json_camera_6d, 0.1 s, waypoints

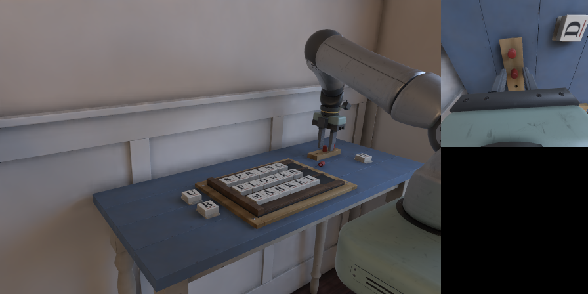R 393 -2 1224, -1 95 31, 58 26 -77, 35. Base. Camera 1212, 1 -95 -31
{"arm": {"position": [0.393, -0.002, 1.224], "rotation": [0.816, -0.170, 0.553, 0.578, 0.259, -0.774], "gripper": 0.035}, "base": [0.000, 0.000, 0.000]}

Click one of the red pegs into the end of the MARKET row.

{"arm": {"position": [0.393, -0.003, 1.224], "rotation": [0.812, -0.171, 0.557, 0.583, 0.258, -0.770], "gripper": 0.000}, "base": [0.000, 0.000, 0.000]}
